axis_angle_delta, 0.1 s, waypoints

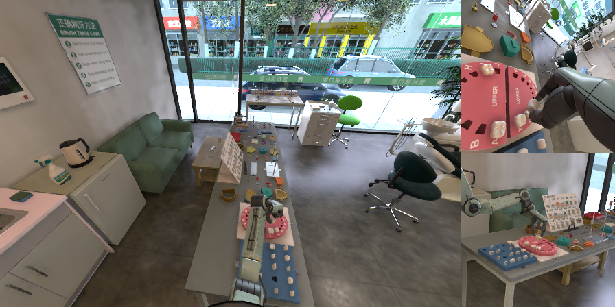R 653 -190 99, -16 -16 -97, 75 -67 -1, 13, tips 19 33 148, 21 77 150, 8 54 75, -14 51 68. Base. Head 5 36. Camera 118 7 939, 81 7 -59, 8 -100 0

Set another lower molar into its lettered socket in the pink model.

position: 8.5 -0.4 -0.7; rotation: 0.02 -0.06 1.00 17.9; gripper: 0.0; thumb: 0.2 1.6 -0.4; index: 0.2 -1.7 -0.5; middle: 0.0 -0.1 0.1; ring: 0.0 -0.1 0.0
base: 0.1 0.0 0.0
